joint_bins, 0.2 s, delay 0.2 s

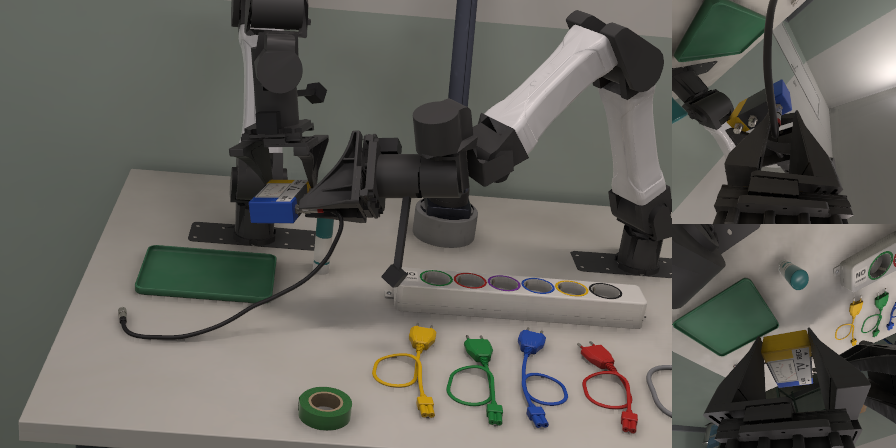R joints 7 -32 121 79 83 23, 191 -246 150, 20 14 -97, 23 95 19, 60. L joints 56 24 104 -22 44 -55, 293 -218 160, -22 -96 -19, 68 -29 67, 28. Camera 1625 -232 762, -91 3 -42, 0 100 8

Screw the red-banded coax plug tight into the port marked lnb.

128 128 128 128 128 128 168 123 137 114 135 124 211 93
